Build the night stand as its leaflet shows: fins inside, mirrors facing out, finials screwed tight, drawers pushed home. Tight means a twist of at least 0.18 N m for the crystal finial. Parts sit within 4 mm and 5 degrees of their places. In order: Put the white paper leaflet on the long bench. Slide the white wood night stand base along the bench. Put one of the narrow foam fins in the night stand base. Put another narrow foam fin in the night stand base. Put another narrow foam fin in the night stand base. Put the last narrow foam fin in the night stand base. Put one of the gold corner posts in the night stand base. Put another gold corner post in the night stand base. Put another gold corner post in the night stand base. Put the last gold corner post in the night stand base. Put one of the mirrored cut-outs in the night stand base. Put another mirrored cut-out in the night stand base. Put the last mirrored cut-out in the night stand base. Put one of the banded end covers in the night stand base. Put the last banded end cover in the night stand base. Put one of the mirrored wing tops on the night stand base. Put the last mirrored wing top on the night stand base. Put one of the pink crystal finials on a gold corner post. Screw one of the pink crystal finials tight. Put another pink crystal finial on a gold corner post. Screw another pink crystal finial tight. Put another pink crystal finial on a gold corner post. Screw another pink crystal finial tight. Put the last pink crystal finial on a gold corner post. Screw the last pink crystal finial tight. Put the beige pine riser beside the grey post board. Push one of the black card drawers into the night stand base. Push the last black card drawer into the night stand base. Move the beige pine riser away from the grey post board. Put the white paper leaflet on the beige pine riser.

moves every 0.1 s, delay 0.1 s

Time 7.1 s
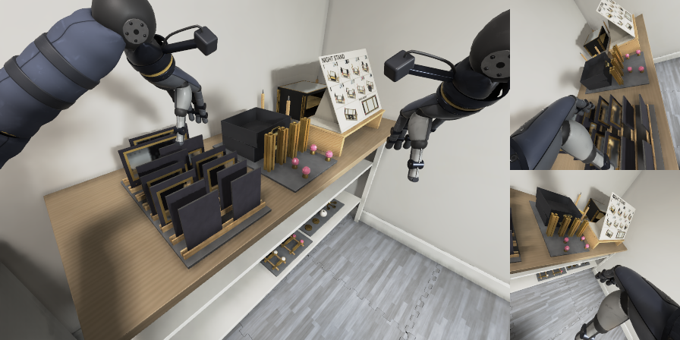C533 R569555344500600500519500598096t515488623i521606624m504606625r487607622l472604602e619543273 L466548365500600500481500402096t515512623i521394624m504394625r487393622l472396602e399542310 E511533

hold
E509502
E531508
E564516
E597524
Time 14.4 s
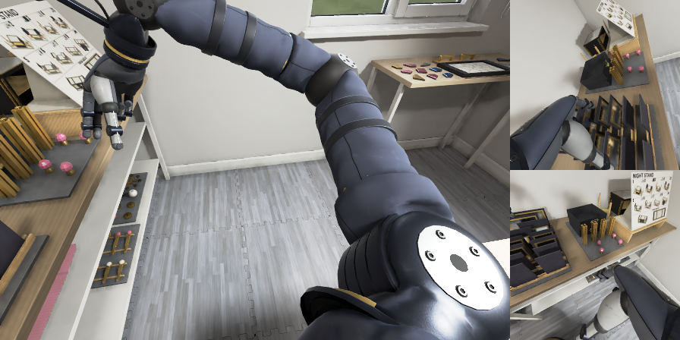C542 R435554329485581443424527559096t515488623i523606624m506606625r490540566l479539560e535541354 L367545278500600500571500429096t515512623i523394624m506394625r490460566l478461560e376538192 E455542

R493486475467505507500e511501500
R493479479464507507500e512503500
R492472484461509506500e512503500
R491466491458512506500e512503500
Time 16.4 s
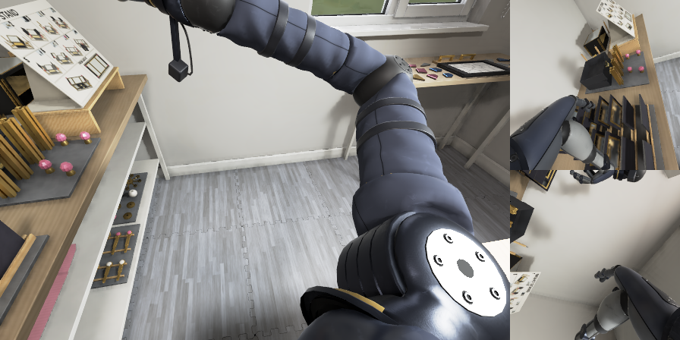C542 R437504367441508580425457449096t515488623i523606624m506606625r490540566l479539560e556540352 L367545278500600500571500429096t515512623i523394624m506394625r490460566l478461560e376538192 E455542

R517524499452507501500
R519523496455509501500
R520522493460511500500
R519520492465511499500
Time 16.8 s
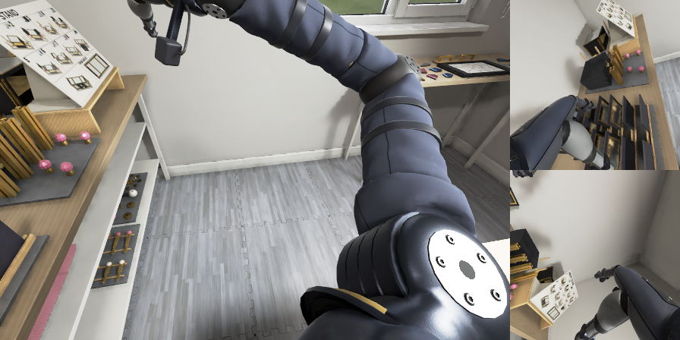C542 R445517365450558564423436497096t515488623i523606624m506606625r490540566l479539560e558540351 L367545278500600500571500429096t515512623i523394624m506394625r490460566l478461560e376538192 E455542

R519517492469511499500
R518515492474512499500
R518513491478511498500
R516511492481510498500
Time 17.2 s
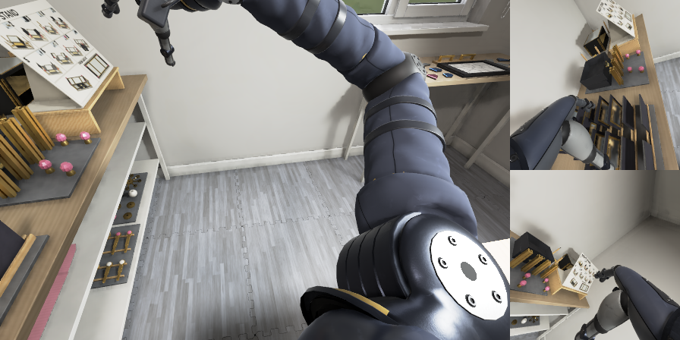C542 R452524361458578546425442531096t515488623i523606624m506606625r490540566l479539560e559539350 L367545278500600500571500429096t515512623i523394624m506394625r490460566l478461560e376538192 E455542

R515509493484509498500
R513507494487508498500
R511506494490506498500
R508504495492505498500
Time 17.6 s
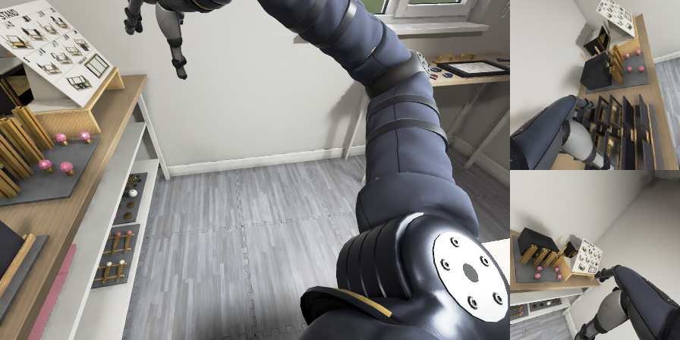C542 R459528357466589531429454553096t515488623i523606624m506606625r490540566l479539560e560538350 L367545278500600500571500429096t515512623i523394624m506394625r490460566l478461560e376538192 E455542

R506503497495504499500
R503501499497502500500
hold
R501500500
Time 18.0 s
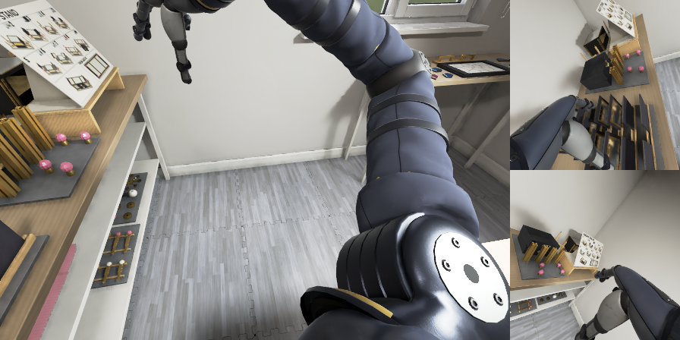C542 R461529357467591527431458558096t515488623i523606624m506606625r490540566l479539560e561537350 L367545278500600500571500429096t515512623i523394624m506394625r490460566l478461560e376538192 E455542

hold
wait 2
R500497500e499496500 L500497500e500497500
R500492500e499492500 L500492500e500492500
R500487500e499486500 L500487500e500487500
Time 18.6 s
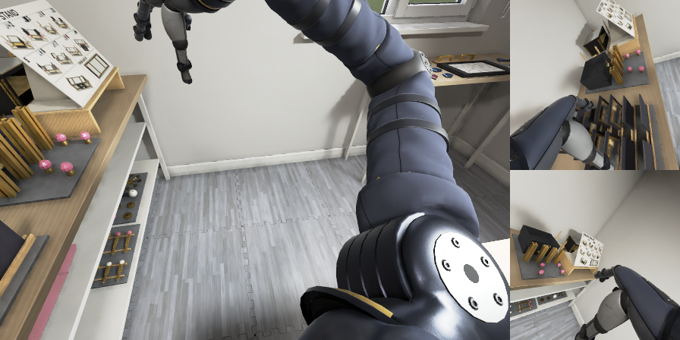C542 R461529356467591527431458558096t515488623i523606624m506606625r490540566l479539560e561537350 L367545278500600500571500429096t515512623i523394624m506394625r490460566l478461560e376538192 E455542

R500483500e500482500 L501482499e500482500
R500478500e499478500 L501477499e500478500
R500474500e498476500 L500474500e500476501
R500471499e497474500 L500472500e501475502
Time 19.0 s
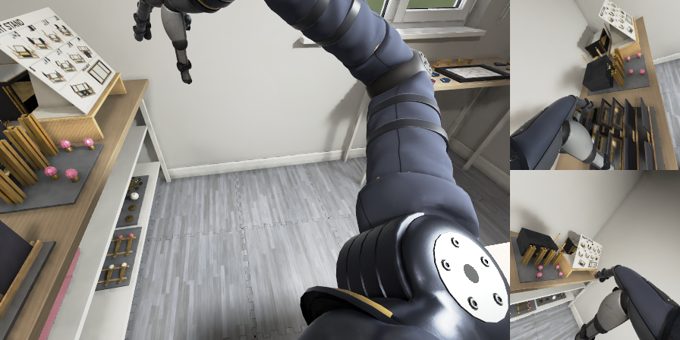C542 R461529357467591527431458558096t515488623i523606624m506606625r490540566l479539560e561537350 L367545278500600500571500429096t515512623i523394624m506394625r490460566l478461560e376538192 E455542

R500476499e499477500 L500476500e500477501
R500478500e499478500 L500478500e500478500
R500478500e500478500 L500478500e500478500
R500478500e500478500 L500478500e500478500
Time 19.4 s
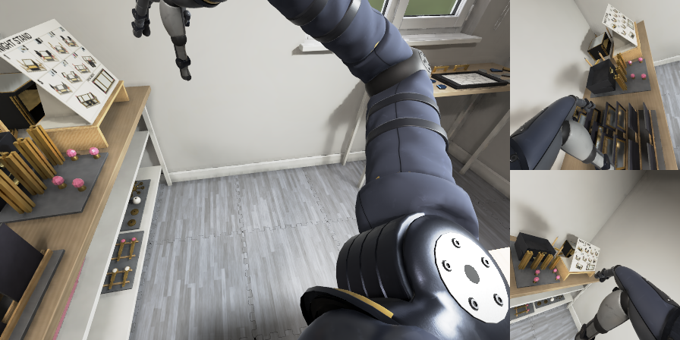C542 R461528357467591527431458558096t515488623i523606624m506606625r490540566l479539560e560535350 L367543278500600500571500429096t515512623i523394624m506394625r490460566l478461560e376536192 E455542

R500479500e500478500 L500478500e500478500
R500478500e500478500 L500478500e500478500
R500478500e500478500 L500478500e500478500
R500478500e500478500 L501478500e500478500
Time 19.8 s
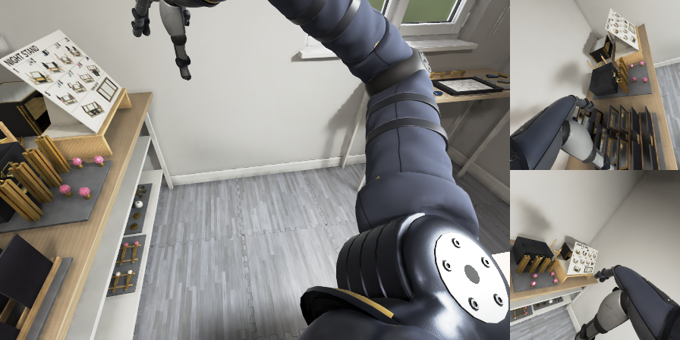C542 R461528357467591527431458558096t515488623i523606624m506606625r490540566l479539560e560536350 L367543278500600500571500429096t515512623i523394624m506394625r490460566l478461560e376536192 E455542

R500479500e500478500 L501479500e500478500
R501478499e500478500 L500478500e500478500
R501477499e500477500 L499478499e500478500
R500478500e500477500 L500478499e500478499
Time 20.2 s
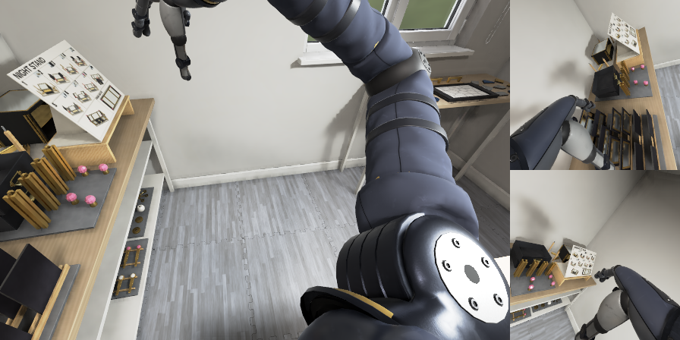C542 R461528356467591527431458558096t515488623i523606624m506606625r490540566l479539560e560536350 L367543278500600500571500429096t515512623i523394624m506394625r490460566l478461560e376536192 E455542

R500478500e500477500 L500478500e500477500
R500478500e500477500 L500477500e500477500
R500479500e500478500 L500479500e500478499
R500483500e502480500 L501484500e500481498
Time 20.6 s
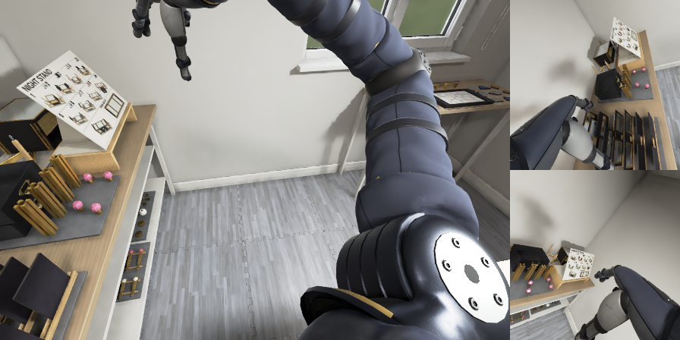C542 R461528357467591527431458558096t515488623i523606624m506606625r490540566l479539560e560536350 L367544278500600500571500429096t515512623i523394624m506394625r490460566l478461560e376537192 E455542

R500489500e502486500 L500489500e500487498
R500495500e501494500
hold
hold
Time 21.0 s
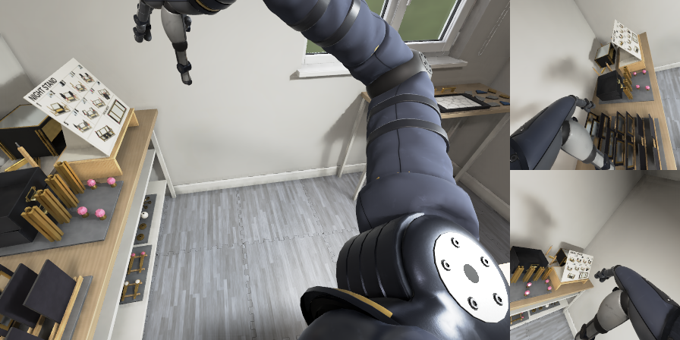C542 R461530357467591527430458558096t515488623i523606624m506606625r490540566l479539560e561538350 L367545278500600500571500429096t515512623i523394624m506394625r490460566l478461560e376538192 E455542

hold
hold
hold
B500500494
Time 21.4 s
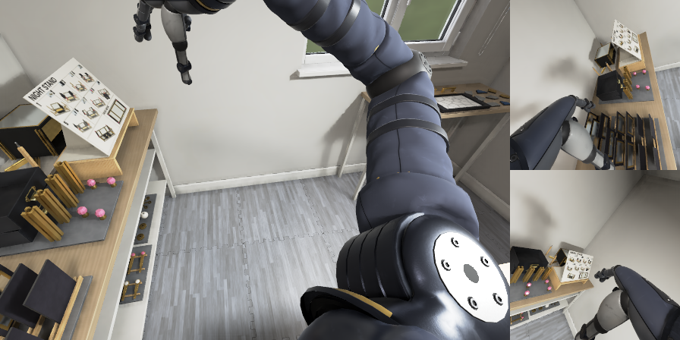C542 R461530357467591527431458558096t515488623i523606624m506606625r490540566l479539560e561538350 L367545278500600500571500429096t515512623i523394624m506394625r490460566l478461560e376538192 E455542

B500500481
R501499501 L501499501 B500500463
B500500448
R504500502 L503499503 B500500438
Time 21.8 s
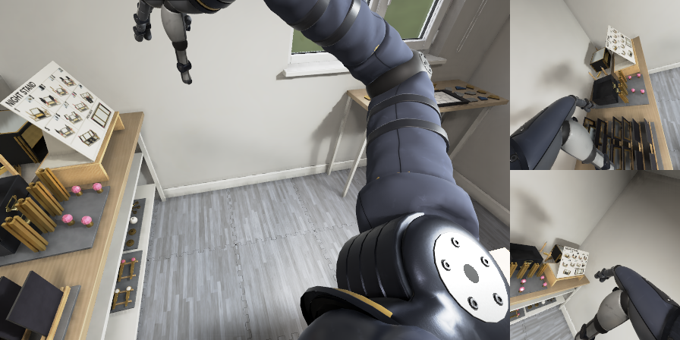C542 R461529357467591527431458558096t515488623i523606624m506606625r490540566l479539560e561538350 L367545278500600500571500429096t515512623i523394624m506394625r490460566l478461560e376538192 E455542

B500500433
B500500433
B500500439
B500500449
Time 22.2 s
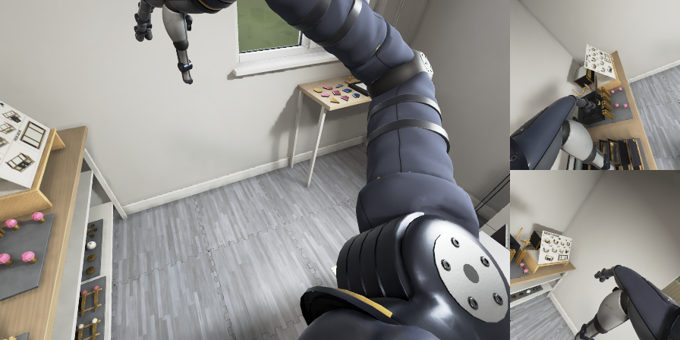C542 R461529357467591527431458558096t515488623i523606624m506606625r490540566l479539560e561538349 L367545278500600500571500429096t515512623i523394624m506394625r490460566l478461560e376538192 E455542

B500500463
B500500479
L499500498 B502500494
R497499498 L498500497 B506500500
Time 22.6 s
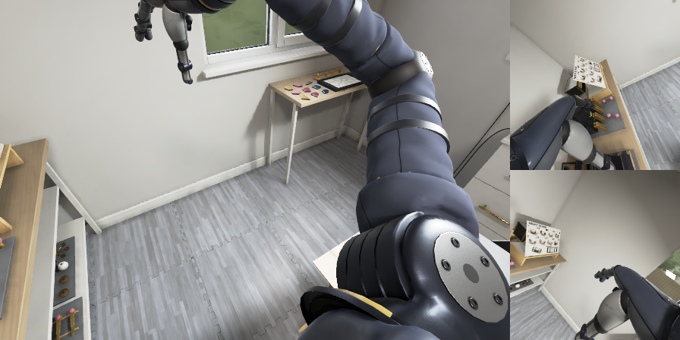C542 R461529357467590527431457558096t515488623i523606624m506606625r490540566l479539560e560538349 L367545278500600500571500429096t515512623i523394624m506394625r490460566l478461560e375538192 E455542

B513500501
B520500501
B527500501
B533500500
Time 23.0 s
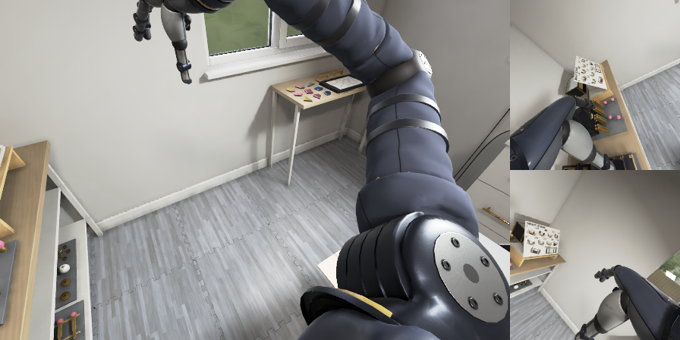C541 R461529357467590527431457558096t515488623i523606624m506606625r490540566l479539560e561538349 L367545278500600500571500429096t515512623i523394624m506394625r490460566l478461560e376538191 E455542

B539500500
B545500500
B551500500
B556500500
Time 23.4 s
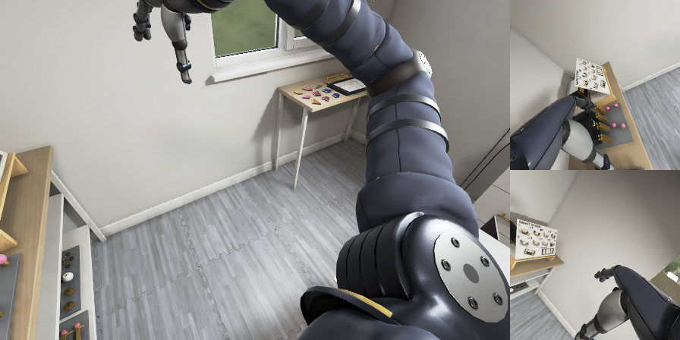C541 R461529357467590527431457558096t515488623i523606624m506606625r490540566l479539560e560538350 L367545278500600500571500429096t515512623i523394624m506394625r490460566l478461560e375538192 E455542

B560500500
B563500500
B566500500
B569500500
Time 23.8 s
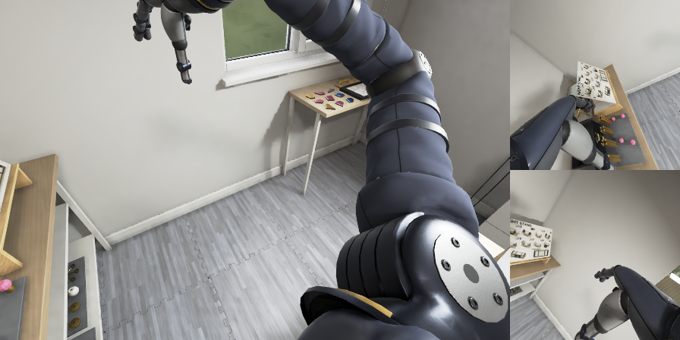C542 R461529357467591527431458558096t515488623i523606624m506606625r490540566l479539560e560537350 L367545278500600500571500429096t515512623i523394624m506394625r490460566l478461560e376538192 E455542

B571500500
B572500500
B573500500
B573500500
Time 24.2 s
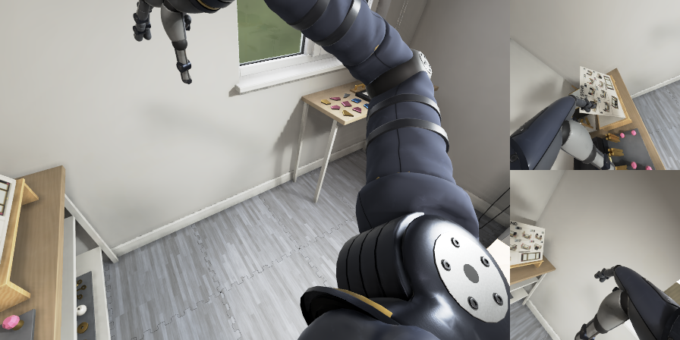C542 R461529357467591527431458558096t515488623i523606624m506606625r490540566l479539560e563537347 L367545278500600500571500429096t515512623i523394624m506394625r490460566l478461560e379538189 E455542

B572500500
B571500501
B569500501
B565500500
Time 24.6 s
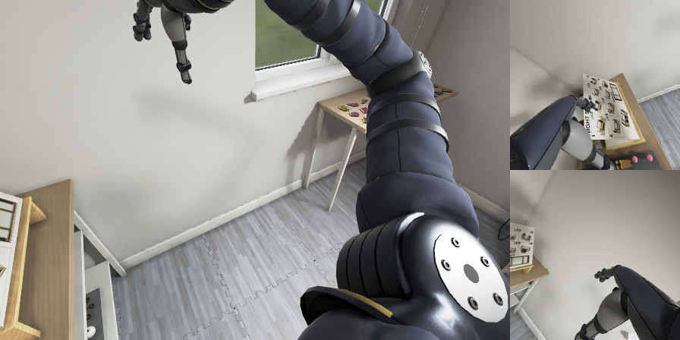C542 R461529357467591527431458558096t515488623i523606624m506606625r490540566l479539560e561537350 L367545278500600500571500429096t515512623i523394624m506394625r490460566l478461560e376538192 E455542

B562500500
B558500500
B554500500
B548500500
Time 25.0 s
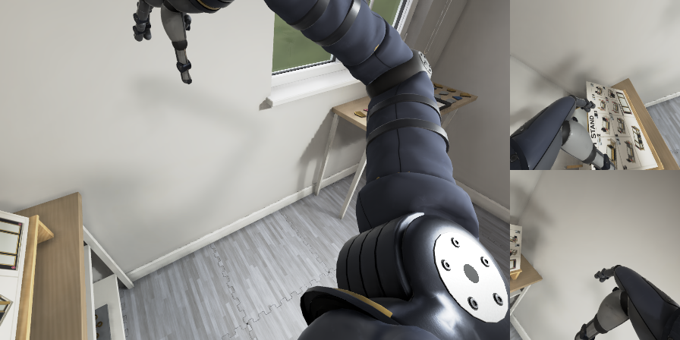C542 R461529357467591527431458558096t515488623i523606624m506606625r490540566l479539560e561537349 L367545278500600500571500429096t515512623i523394624m506394625r490460566l478461560e376538191 E455542

B543500500
B537500500
B531500500
B524500500
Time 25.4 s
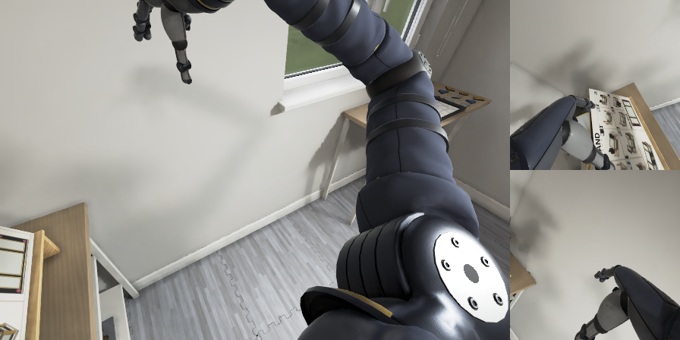C542 R461529357467591527430458558096t515488623i523606624m506606625r490540566l479539560e561537349 L367545278500600500571500429096t515512623i523394624m506394625r490460566l478461560e376538191 E455542

B518500500
B511500500
B504500502
B500500512
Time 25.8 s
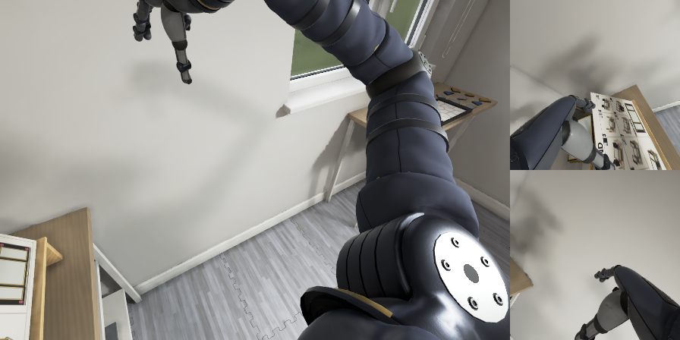C542 R461530356467591527430458558096t515488623i523606624m506606625r490540566l479539560e561537349 L367545278500600500571500429096t515512623i523394624m506394625r490460566l478461560e376538191 E455542

B500500529
L500499497 B500500546
R496501499 B500500558
R495501499 L496501498 B500500562
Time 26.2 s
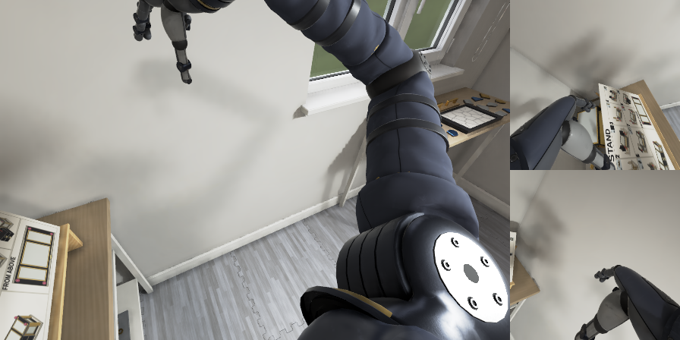C542 R461529357467591527431457558096t515488623i523606624m506606625r490540566l479539560e560538350 L367545278500600500571500429096t515512623i523394624m506394625r490460566l478461560e375538191 E455542

B500500559
B500500549
R504499500500500500500 B500500533
L503500502 B500500514
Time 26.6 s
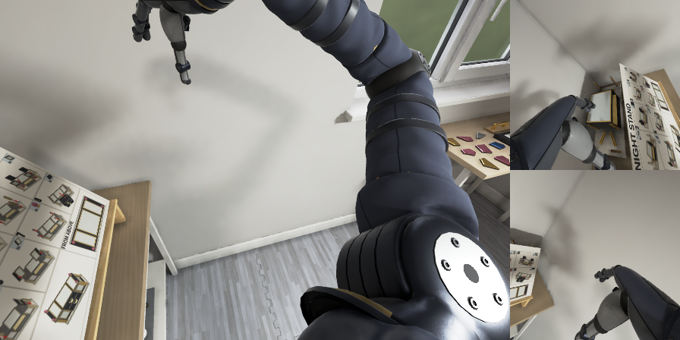C542 R461529357468591527430458558096t515488623i523606624m506606625r490540566l479539560e561537350 L367545278500600500571500429096t515512623i523394624m506394625r490460566l478461560e376538192 E455542

R503500502 L502500504
L502500503
hold
hold
